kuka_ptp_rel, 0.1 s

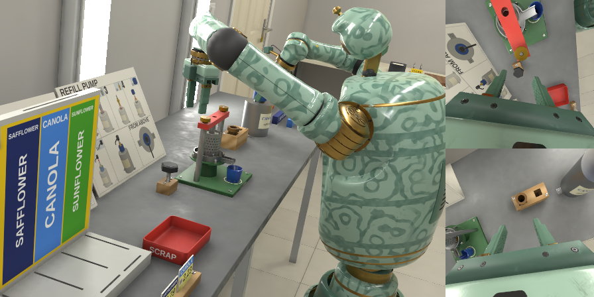R joints 124 65 -94 124 -130 103 29, 515 -288 213, 42 -2 -91, -5 -100 0, 56. L joints 136 28 -109 90 -96 107 -95, 536 139 243, -1 1 -100, -89 47 1, 54. Torso joints 211. Base. Camera -173 1468 639, 40 -86 -32, -88 -46 15

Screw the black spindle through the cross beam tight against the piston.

L: PTP_REL {A1 -0.20, A2 0.61, A3 -0.23, A4 -0.32, A5 -0.55, A6 0.31, A7 7.69}
